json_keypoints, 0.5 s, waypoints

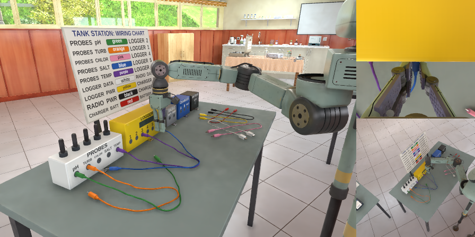R 783 -61 55, 0 0 -100, 0 -100 0, 12. Base. Camera 275 750 436, 44 -83 -34, -89 -47 0
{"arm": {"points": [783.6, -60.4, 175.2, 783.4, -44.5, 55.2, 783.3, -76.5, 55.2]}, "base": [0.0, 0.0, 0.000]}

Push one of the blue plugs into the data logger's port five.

{"arm": {"points": [790.7, -61.2, 175.2, 790.5, -51.2, 55.2, 790.5, -71.3, 55.2]}, "base": [-0.3, -0.6, 0.000]}
